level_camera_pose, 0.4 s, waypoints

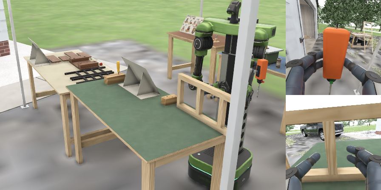R 472 857 2086, -85 -1 -53, -53 -2 85, 59, tips 0 -39 146, 12 38 147, -12 38 147. L 644 532 1641, 37 12 -92, -93 0 -38, 35, tips 0 26 144, 12 -26 146, -12 -26 146. Base. Camera 1815, 0 38 92, 100 0 0
R618714771415499447447498585059t500500500i500500500m500500500 L661633660537512408407500462035t500500500i500500500m500500500 B500500500

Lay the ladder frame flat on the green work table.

R617713767414500449449500586059 L661633660537512408407500462020t500467486i500531487m500530488
